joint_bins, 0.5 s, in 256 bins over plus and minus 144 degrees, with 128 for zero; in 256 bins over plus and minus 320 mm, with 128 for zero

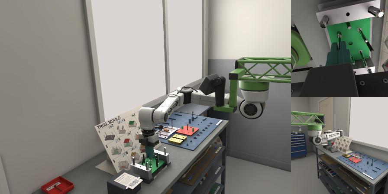R joints -2 96 -93 100 95 -86 12, 735 390 115, 0 -1 -100, 100 -2 0, 4. Torso joints 382. Base. Camera 116 1240 717, 57 -78 -26, -81 -58 -6

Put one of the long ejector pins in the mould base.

128 127 127 128 127 128 128 0 128 128 128 128
